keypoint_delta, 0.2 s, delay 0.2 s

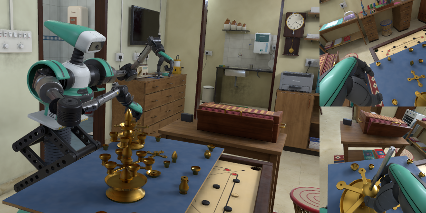R -125 405 1626, -16 93 33, 87 -2 49, 19, tips 16 25 124, 15 73 125, 7 45 63, -10 43 56, -22 42 51. L 36 169 1789, -13 93 -34, -93 1 36, 29, tips 14 -16 125, 15 -77 125, 7 -43 74, -10 -41 66, -22 -39 59. Base. Camera 581, 1 20 98, 100 -6 0

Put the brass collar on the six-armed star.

R500505500514500507487501493t502522494i503478494m500500500r500500500l501499501 L500500500495500501504500498t500499500i500501500m500500500r500499499l500499500 B500500500
